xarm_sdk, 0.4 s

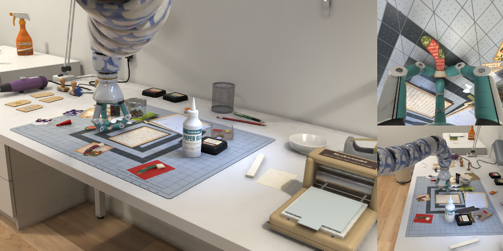R 642 405 1, 0 0 -100, 99 12 0, 23, tips 0 -20 132, 17 10 132, -16 9 132. Camera -127 -500 415, 75 58 -32, 62 -78 3
arm.set_servo_cartesian([642.2, 405.1, 0.7, 179.9, 0.0, 97.1])
arm.set_gripper_position(135)
arm.move_thumb(0.0, -19.9, 132.2)
arm.move_index(16.8, 10.4, 132.2)
arm.move_middle(-15.7, 9.1, 132.1)

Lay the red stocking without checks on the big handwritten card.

arm.set_servo_cartesian([641.9, 403.5, -3.2, 180.0, 0.2, 97.1])
arm.set_gripper_position(13)
arm.move_thumb(0.0, -16.2, 131.0)
arm.move_index(11.1, 6.2, 130.1)
arm.move_middle(-10.2, 6.2, 130.0)
